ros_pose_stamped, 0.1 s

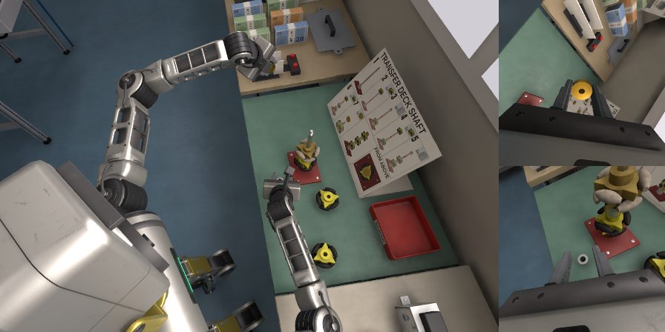R 469 181 89, 45 62 -65, 81 -59 0, 40. L 584 443 307, 57 23 -79, 79 13 60, 35. Base. Camera 237 -134 958, 16 42 -89, 86 -50 -8
right_pose: {position: {x: 0.4694, y: 0.1807, z: 0.0889}, orientation: {x: -0.810, y: -0.411, z: -0.373, w: 0.191}}
right_gripper: {position: 0.0397}
left_pose: {position: {x: 0.5841, y: 0.4427, z: 0.3074}, orientation: {x: 0.597, y: 0.734, z: 0.284, w: 0.154}}
left_gripper: {position: 0.0350}
base: {forward: 0.0000, left: 0.0000, turn_left: 0.000}

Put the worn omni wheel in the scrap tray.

right_pose: {position: {x: 0.4868, y: 0.1824, z: 0.1399}, orientation: {x: -0.810, y: -0.412, z: -0.371, w: 0.190}}
left_pose: {position: {x: 0.5841, y: 0.4427, z: 0.3080}, orientation: {x: 0.597, y: 0.734, z: 0.284, w: 0.155}}
left_gripper: {position: 0.0248}
